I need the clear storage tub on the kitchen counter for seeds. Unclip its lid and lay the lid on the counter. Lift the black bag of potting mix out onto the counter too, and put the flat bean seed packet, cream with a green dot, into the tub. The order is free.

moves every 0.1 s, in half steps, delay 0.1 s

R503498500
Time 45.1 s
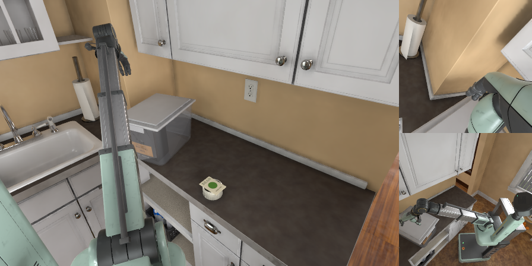C531 R404578515500600500498500600096t515488623i521606624m504606625r487607622e414541468

R509502495498504504500t500503501i500497501m500496500r500496500
R520506489495510509500t500507501i500493501m500493500r500493500
R542514476488522520500t500510501i500490501m500490500r500490500
R566524461483534532500t500511500i500490500m500489500r500490500
R589534445476546543500t500510500i500490500m500489500r500490500
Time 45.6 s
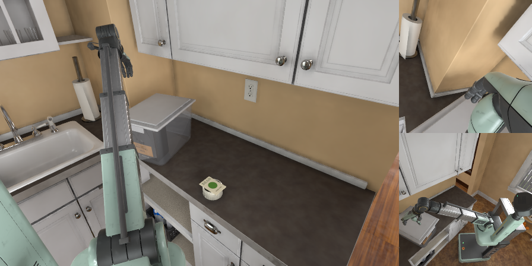C531 R408580512491600496507505600081t515498624i521595626m504596625r488596622e420542466

R606540433472556551500t500510500i500490500m500489500r500490500
R615544426469560557500t500511500i500490500m500489500r500489500
R617546422467562558500t500511500i500490500m500489500r500489500
R617550422466564559500t500511500i500489500m500489500r500489500
R616552420465564558500t500504500i500497500m500499500r500494500
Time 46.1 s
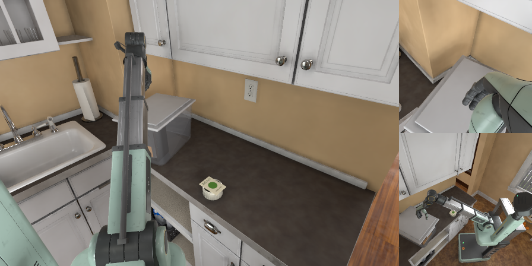C531 R428588497452587488538533587048t515515624i521578626m504578625r488579622e446551457

R611554421465564558500t501520496i500489498m500495498r500495500
R608556421465562558500t500499500i500498500m500497500r500498500
R601558424465562558500t500499500i500498500r500498500
R595562427465562558500t500505500i500496500m500499501
R586566429463562559500t502524494i500487497m500495498
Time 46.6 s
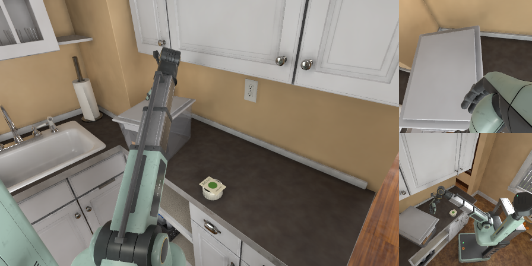C531 R448598482419558499548568555036t515522624i521572625m504574625r488574622e473565444

R577572434463560559500t500502500i500499500m500498500
R563578441463558562500t499490502i500506501m500501501
R548584448464556563500
R530590455465554565500
R518592462467552564500
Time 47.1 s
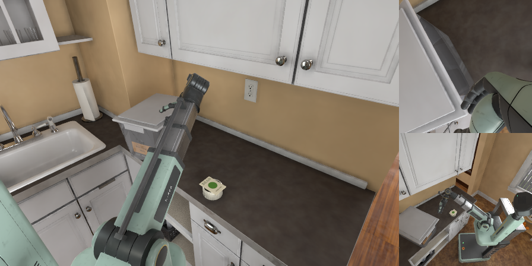C531 R459613472406522525527594519037t515521624i521573625m504573626r488574622e490587430

R507582471471544555500
R503564479476534543500
R500542487484522528500
R499524493491512515500
hold
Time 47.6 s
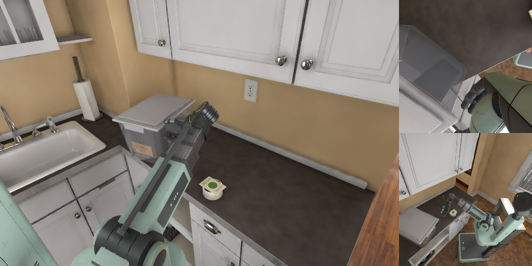C531 R460624468410501544501600501037t515521625i521573625m504573626r488574622e493604421

hold
hold
R498500504
R489506515
R477512529
R466516541
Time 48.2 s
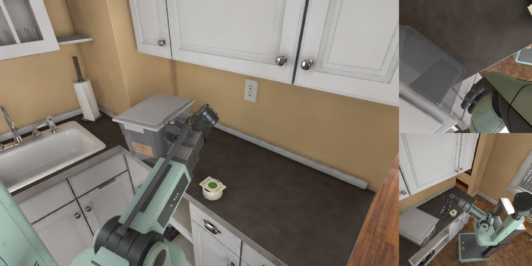C531 R459625469411500545500600500037t515521625i521573625m504573626r488574622e492605422

R462516545500502500500
R461512537
R466506528
R477498516
R488490507
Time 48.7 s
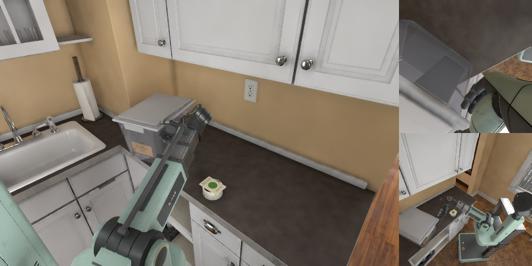C531 R452627476411500545500600500037t515521625i521573625m504573626r488574622e486606427

R495480504
R498472501
R500468500
R500466500
R500474500m500498499
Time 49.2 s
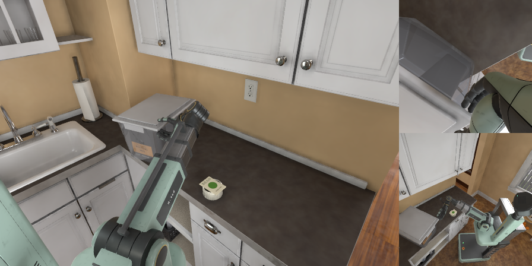C531 R451623476411500546501600500039t515521625i521574625m504574626r488574622e486602428

Rm500499499
R501494502
Ri500499500
Rm500499500
hold
Ri500499500
hold
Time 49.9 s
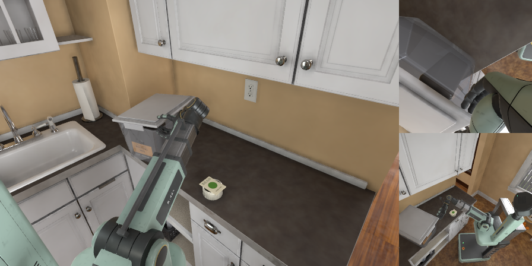C531 R451621476411500546500600500038t515520625i521574625m504574625r488574622e486601428

R501508502
R503522500i500499500
R510532510
R524532529m500499500
R539524556
R548514580
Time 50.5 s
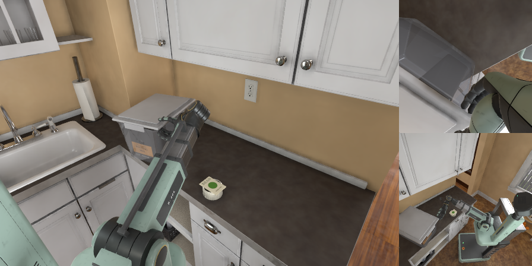C531 R453625478411500545500600500038t515520625i521573626m504573625r488574622e488605431

R555508598m500501500
R559502612m500501500
R562502620i500501500
R564502621
R559500609
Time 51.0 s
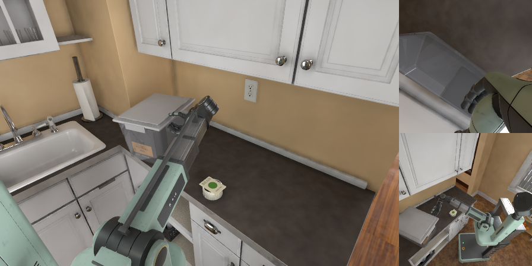C531 R464627498411500545500600500038t515520625i521573626m504574625r488574622e499605452

R548500590
R529500564
R506498542
R492492525
R490484513
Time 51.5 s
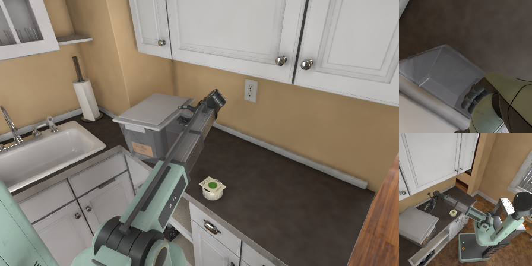C531 R471627513411500545500600500038t515520625i521574626m504574625r488574622e504604465

R495476504
R500472500
R507474496i500499500
R518484490m500499500
R531492485
